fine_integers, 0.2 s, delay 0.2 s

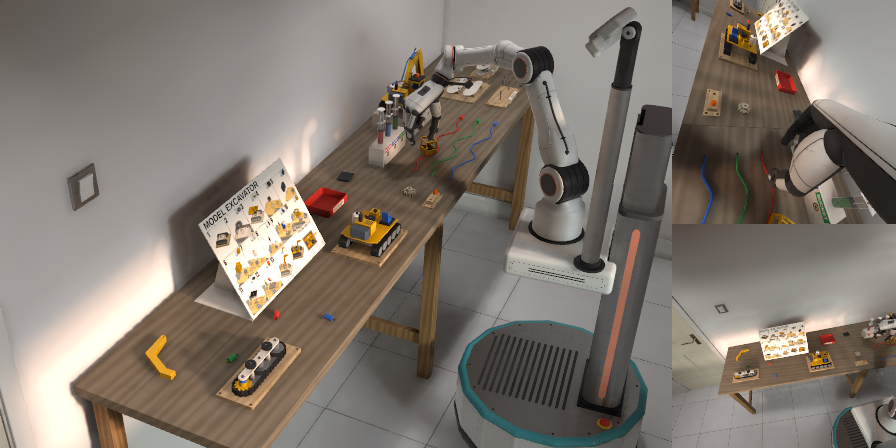R 579 -261 121, -2 2 -100, 64 77 0, 32, tips 21 29 176, 21 104 178, 9 62 105, -14 57 94, -30 55 84. Base. Camera -134 2365 1447, 31 -79 -53, -93 -37 0
57884,-26096,12122,-10536,-29319,-190,3189,2147,2941,17633,2132,10367,17850,903,6154,10511,-1400,5697,9357,-3009,5549,8441,0,0,0

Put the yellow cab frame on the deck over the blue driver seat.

58711,-35818,10938,-11996,-28912,37,3192,2154,2955,17633,2121,10321,17844,893,6172,10542,-1408,5677,9296,-2983,5561,8405,-2,1,0
